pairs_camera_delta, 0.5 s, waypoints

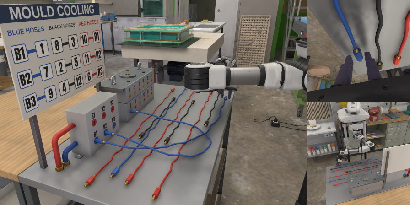R 384 -37 1285, 21 63 75, -92 -14 37, 25. Base. Camera 489, -2 -92 -38

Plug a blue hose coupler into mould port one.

position x=+1 y=+12 z=+5 rotation rx=+0.2 ry=+0.1 rz=-0.1 grip=-25 | base forward=+0 left=+0 turn_left=+0.0
